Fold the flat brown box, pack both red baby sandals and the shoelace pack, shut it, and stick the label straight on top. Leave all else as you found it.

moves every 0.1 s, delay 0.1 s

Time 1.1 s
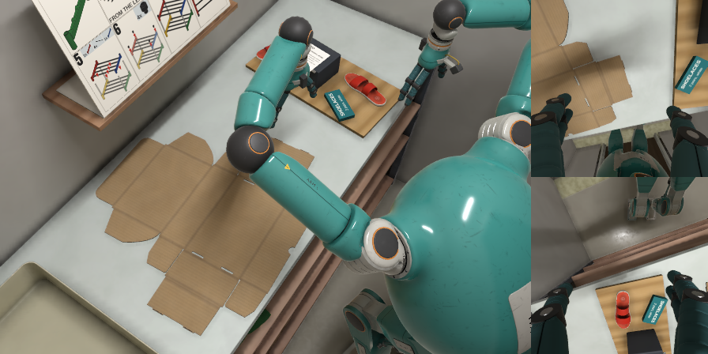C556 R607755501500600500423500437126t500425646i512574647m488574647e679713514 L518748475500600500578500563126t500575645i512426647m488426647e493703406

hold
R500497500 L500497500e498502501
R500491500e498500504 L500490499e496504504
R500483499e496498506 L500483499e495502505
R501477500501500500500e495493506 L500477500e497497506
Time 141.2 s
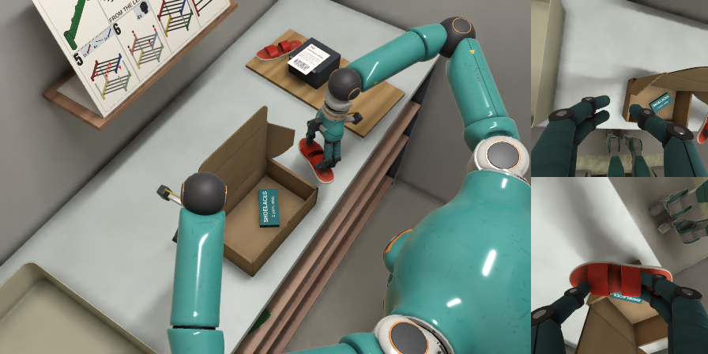C556 R532763446484599494538500407063t500451645i512531646m488531646e609703487 L467728378483594529551483584026t500522645i512479647m488479647e481697290

R463500462500504500500
R460501465500504500500
R456500467499504501500
R455500469499504501500
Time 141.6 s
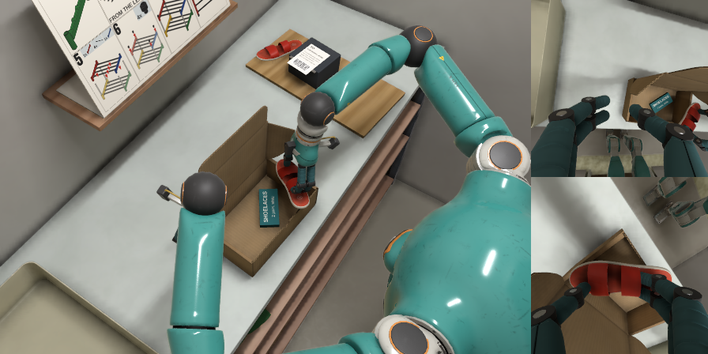C556 R516763429484599495532500405063t500451645i512531646m488531646e586703480 L467728378483594529551483584026t500522645i512479647m488479647e481697290

R455501470500504500500
R456501471500504500500
R461501474500503501500t500511500i500496500m500492499
R472500482500502501500t500509500i500494500m500496500
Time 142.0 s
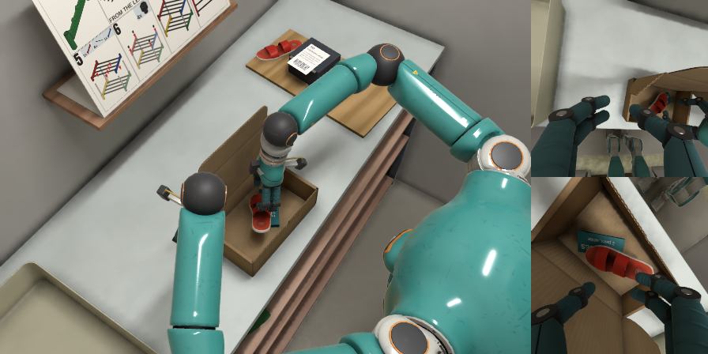C556 R496764416484599495526499403049t500459645i512529646m488521644e566705467 L467728378483594529551483584026t500522645i512479647m488479647e481697290

R484500489t500504501i500497501m500500502
R494500496500501501500t500505501i500497501m500499502
R499500499t500504501i500497501m500498502
Rt500505500i500496500m500496500
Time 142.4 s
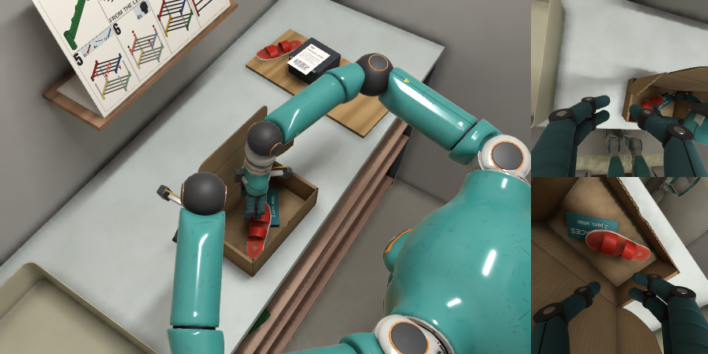C556 R490764412483599496524500403040t500466646i512525646m488520646e559706460 L467728378483594529551483584026t500522645i512479647m488479647e481697290

R500500500t500506500i500495500m500495500
Rt500506500i500495500m500495500
Rt500505500i500495500m500495500
Rt500506500i500495500m500495500
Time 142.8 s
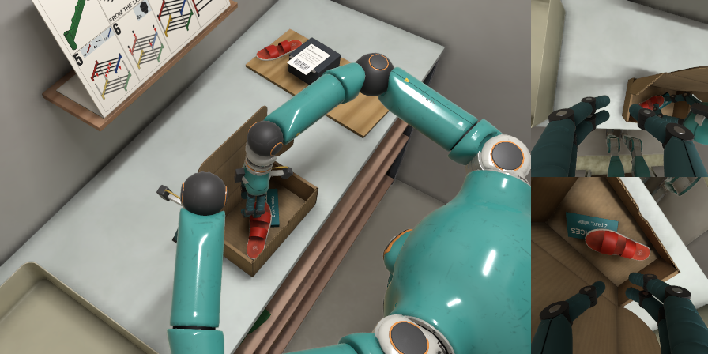C556 R490764412483598496524500403028t500472646i512520647m488515647e559705460 L467728378483594529551483584026t500522645i512479647m488479647e481697290

Rt500506500i500495500m500495500
Rt500506500i500495500m500495500
Rt500506500i500495500m500495500
Rt500506500i500495500m500495500
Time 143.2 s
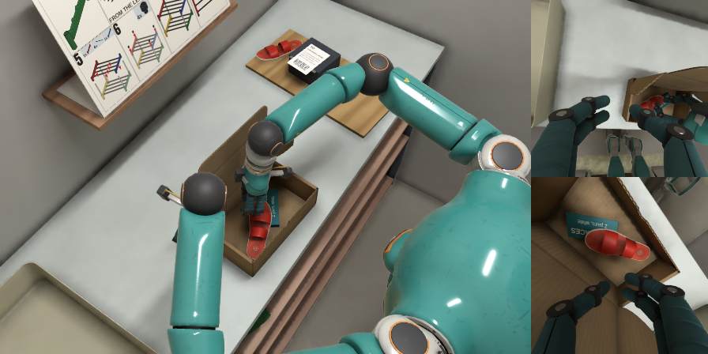C556 R490764412483598496524500403016t500479646i512514647m488509647e559705460 L467728378483594529551483584026t500522645i512479647m488479647e481697290

Rt500506500i500495500m500495500
Rt500506500i500495500
Rt500506500i500495500
Rt500506500i500495500
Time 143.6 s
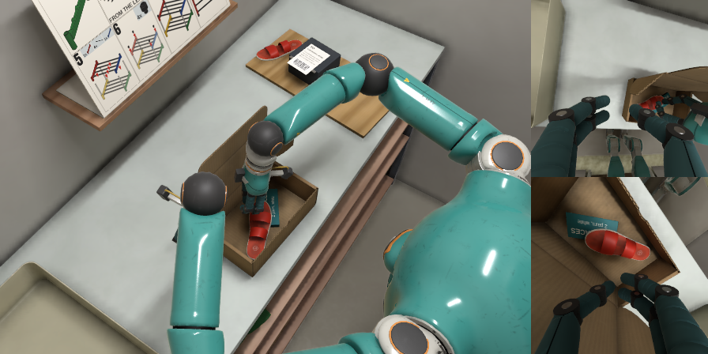C556 R490764412483598496524500403004t500486646i512509647m488504647e559705460 L467728378483594529551483584026t500522645i512479647m488479647e481697290

Rt500496500i500508500m500512500
R501501500501501499500t500485500i500518500m500521500
R501502500501503498500t500477500i500523500m500525500
R502504499502504498500t500473499i500526500m500529500
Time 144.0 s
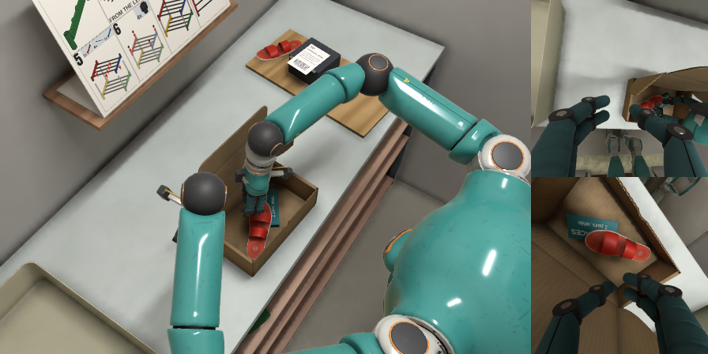C556 R491764412484599497523500403019t500481646i512517647m488516647e559705460 L467728378483594529551483584026t500522645i512479647m488479647e481697290

R503505500503505498500t500472500i500529500m500530500
R504505500503506497500t500475500i500528500m500528500
R504505500503506497500t500483500
R503505499503506497500
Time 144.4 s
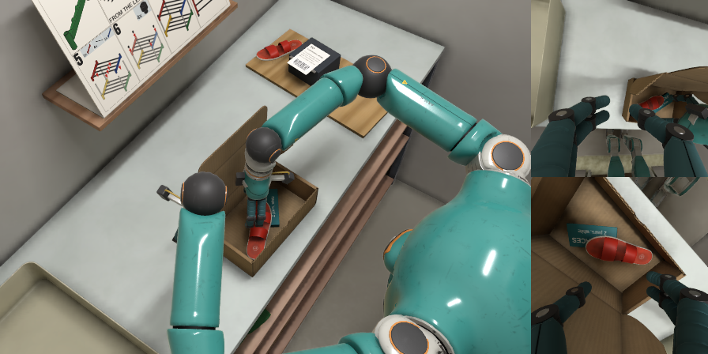C556 R492766412488599502515503401083t500449646i512549647m488550647e558705458 L467728378483594529551483584026t500522645i512479647m488479647e481697290

R503505500503507497500
R503506500502507497500
R504506500502506497500
R504506500503505497500
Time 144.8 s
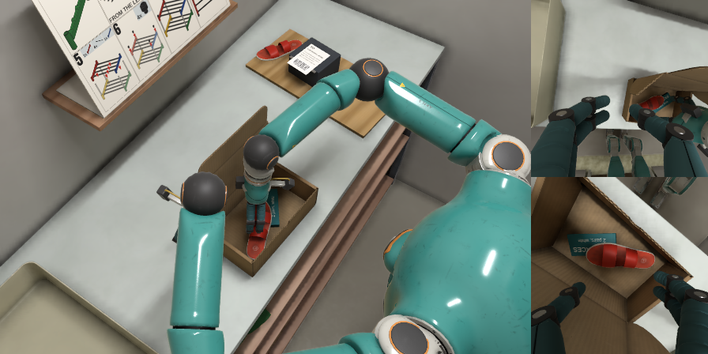C556 R493768412492599506506507400095t500444646i512555647m488555647e556705456 L467728378483594529551483584026t500522645i512479647m488479647e481697290

R503506499503505497500
R502506499502505498500
R502506500502504498500
R502507501502504498500
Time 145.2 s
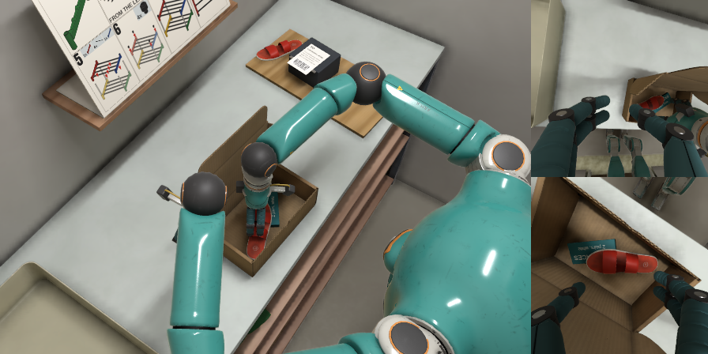C556 R495771412496599511499511401095t500443646i512555647m488555647e554706454 L467728378483594529551483584026t500522645i512479647m488479647e481697290

R502507500501504498500
R502507499501503498500
R502507499501502499500
R501507500501502499500
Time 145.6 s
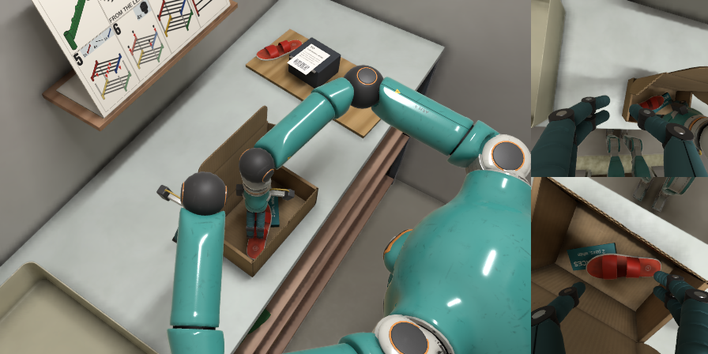C556 R496774412500599513494513401095t500443646i512555647m488555647e553707452 L467728378483594529551483584026t500522645i512479647m488479647e481697290

R501507500
R500508500
R500508500501501500500
R500507500
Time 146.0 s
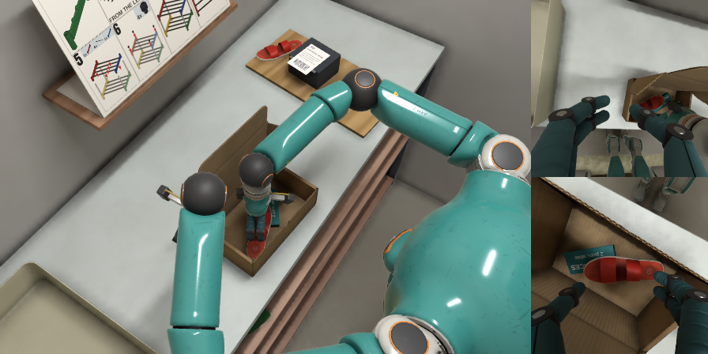C556 R496777412501599514492514401095t500443646i512555647m488555647e553708452 L467728378483594529551483584026t500522645i512479647m488479647e481697290

R500507500500500500500
R500508500
R500508500
R500508500
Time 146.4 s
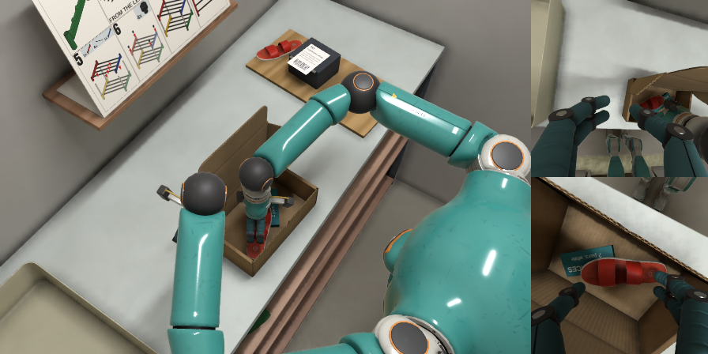C556 R496780412501599514492514401095t500443646i512555647m488555647e552710451 L467728378483594529551483584026t500522645i512479647m488479647e481697290

R500508500
R500508500
R500509500
R500509500
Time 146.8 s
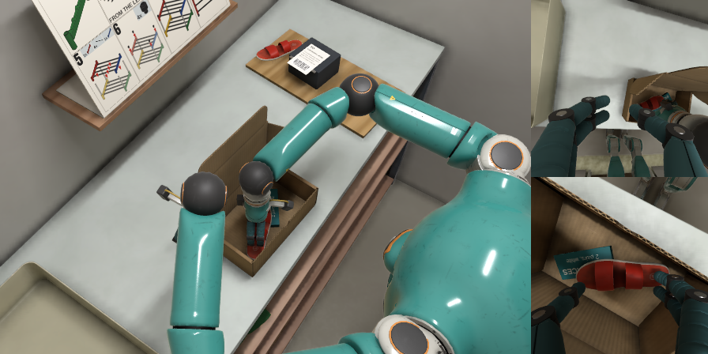C556 R496784412501599514492514401095t500443646i512555647m488555647e552712451 L467728378483594529551483584026t500522645i512479647m488479647e481697290

R500509501
R500509501
R500509500
R500506499
